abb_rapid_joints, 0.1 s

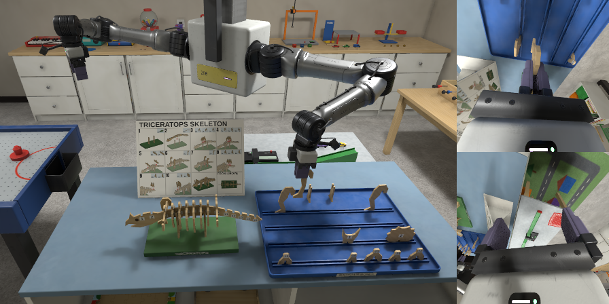R joints 106 68 -90 107 -80 103 -116, 463 -388 420, 0 0 -100, -40 -91 0, 94. L joints 72 97 -87 122 84 -76 -28, 322 503 220, -1 0 -100, 80 60 -1, 6. Torso joints 451. Base. Camera 1126 765 813, -70 -47 -53, -56 83 0
T_ROB_R: MoveAbsJ [106.1,68.1,-89.7,107.4,-79.5,102.6,-115.7], vmax, fine, tool0;
T_ROB_R: g_MoveTo 94.0;
T_ROB_L: MoveAbsJ [71.6,97.2,-86.9,121.8,84.0,-76.3,-27.7], vmax, fine, tool0;
T_ROB_L: g_MoveTo 5.5;
Set_torso [450.6];
Set_base [0.0,0.0,0.0];

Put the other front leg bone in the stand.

T_ROB_L: MoveAbsJ [72.8,89.8,-83.9,120.2,84.5,-80.6,-22.1], vmax, fine, tool0;
T_ROB_L: g_MoveTo 0.0;
Set_base [0.1,-0.1,0.0];
